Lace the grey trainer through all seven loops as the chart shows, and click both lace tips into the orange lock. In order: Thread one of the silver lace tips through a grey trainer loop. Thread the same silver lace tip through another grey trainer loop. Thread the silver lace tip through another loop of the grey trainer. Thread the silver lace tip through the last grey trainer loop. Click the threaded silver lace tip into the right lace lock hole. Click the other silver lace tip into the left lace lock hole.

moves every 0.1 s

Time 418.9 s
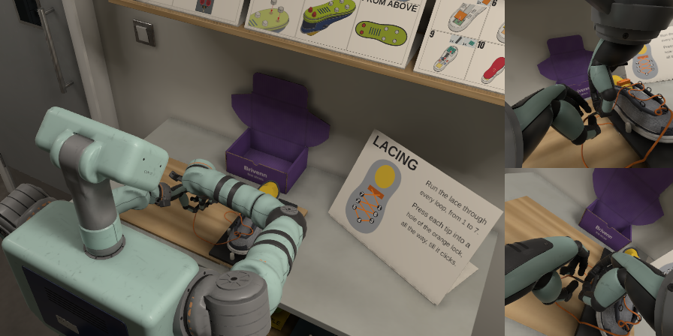C540 R468759505474597496558519579000t515532590i516544592m506537556e519704435 L465760507563577488454524415001t515471591i515450591m505463562e360741460

Lt500496500
Lt500497500i500505500
Lt500500499i500501499
Lt501497497i501504497m500500498
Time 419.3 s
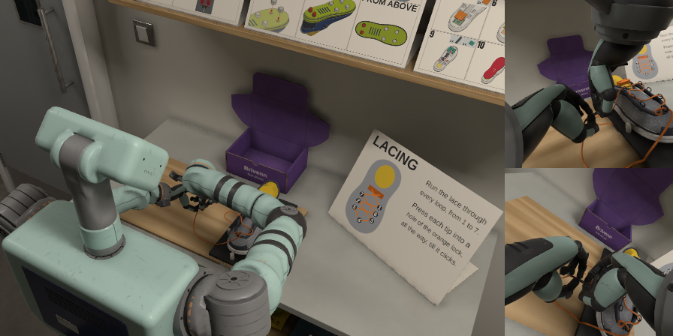C540 R468759505474597496558519579000t515532590i516544592m506537556e519704435 L465760507563577488454524415000t514467590i516455591m505463562e360741460

Lt501496497i501504497m500500497
Rt501503499i500498499
Rt501501499i500499499 Lm500500497
Rt500499500i501500500
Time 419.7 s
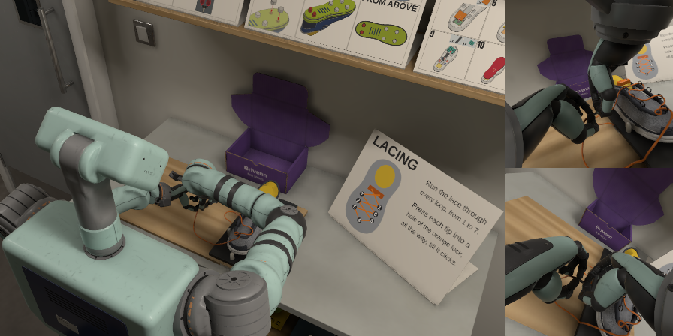C540 R468759505474597496558519579000t515532590i516545592m506537556e519704435 L465760507563577488454524415000t515467590i516455591m505463558e360741460

Ri500501500 Lm500500497
Rt500498500i500502500
Rt500497500i500503500
Rt500497500i500503500 Lm500500498
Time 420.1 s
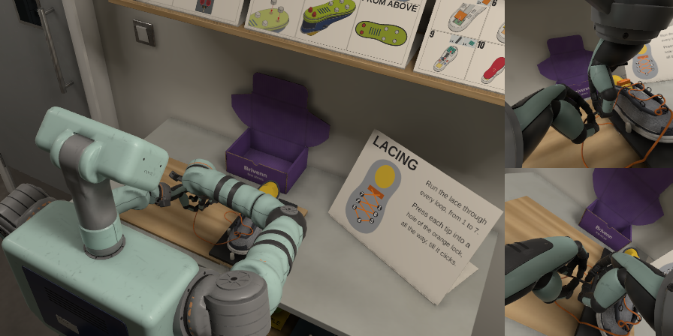C540 R468759505474597496558519579000t515530590i517547592m506537556e519704435 L465760507563577488454524415000t515467590i516455591m505463556e360741460

Ri499505500m500500502
Rm500499504
Rm500500505 Lm500499498
hold
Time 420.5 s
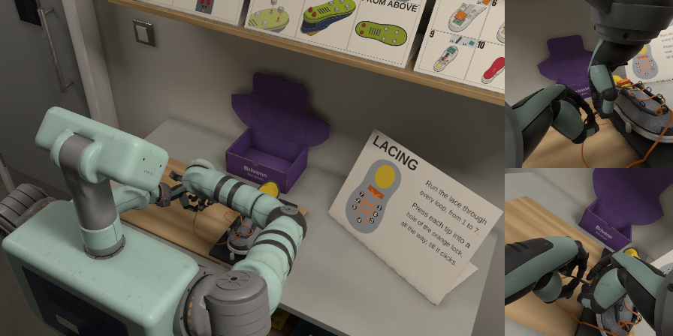C540 R468759505474597496558519579003t515529590i516551592m506537560e519704435 L465760507563577488454524415000t515467590i516455591m505463554e360741460

Rm500500502
Rm500500502
hold
hold
R504497497
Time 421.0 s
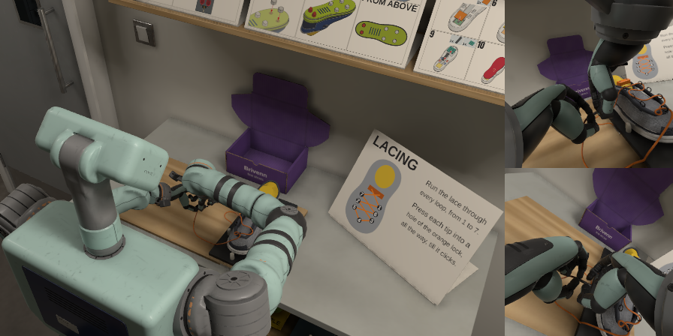C540 R468759505474597496558519579003t515528590i516551592m506537563e519704435 L465760507563577488454524415000t515467590i516455591m505462553e360741460

R507495495
R511493493
R515491491
R521489489500500501500
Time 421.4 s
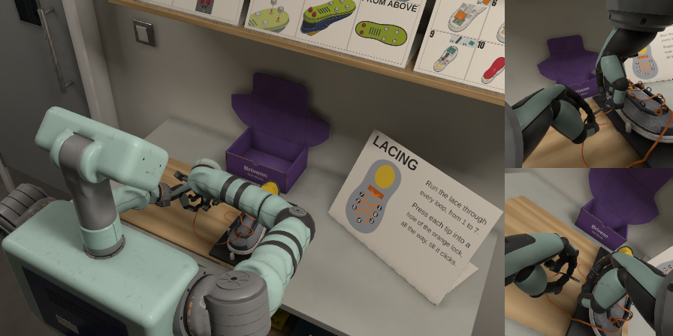C540 R472757502474597496558519579003t515528590i516551592m506537563e524703433 L465760507563577488454524415000t515467590i516455591m505462553e360741460

R528486487501501502500 L501497498500501500500
R536482485502502503500 L504489497498502498500
R541481484502503503500e538490478 L508480497496502495500
R537486484501503503500e532491478 L511474496495503493500
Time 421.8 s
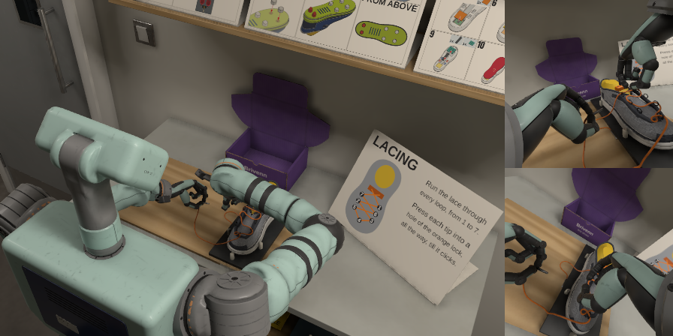C540 R485751497471596499559519578003t515528590i516551592m506537563e540700425 L466757506565575485453524415000t515467590i516455591m505462553e360740462

R532490486501502503500 L512472495494504491500
R529492487501502502500 L513471494493504491500
R528496487501502502500 L514472493493504491500t500495497i501505497
R529498487501502502500 L515472492494504491500t500495498
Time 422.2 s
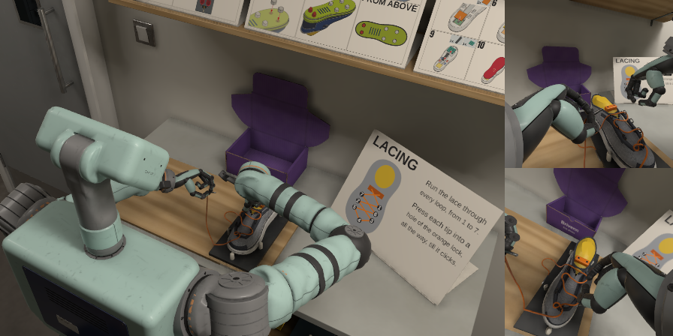C540 R501747491467594503562520576003t515528590i516551592m506537563e551699416 L473743504574562473451521415000t515467590i516455591m505462553e362737468

R531501485501502502500 L517473491494504490500t501494497i501506497
R537505482501502502500 L521478488493504490500t501493497i501507496
R543508479501502503500 L525482484493504489500t501492496i502508495
R543510478502502503500 L528486480493505489500t501493496i502507496
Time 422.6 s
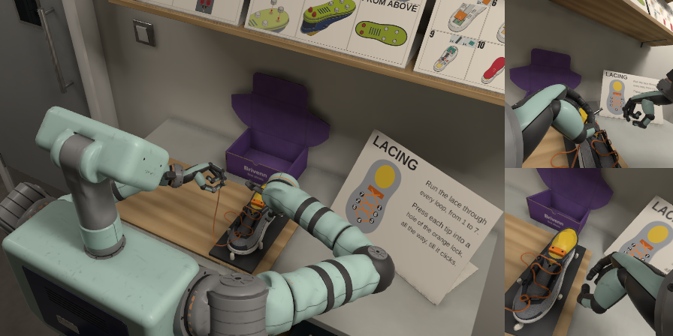C540 R517749484463593505563521575003t515528590i516551592m506537563e560700402 L482733499580547463449520416000t515467590i516455591m505462553e369737470

R538510480502502502500 L529490479493505489500t500496498i501504498
R528508485501501501500 L529491479493505489500
R518504491500501501500 L529489479494505490500
R508501496 L527484481495504491500
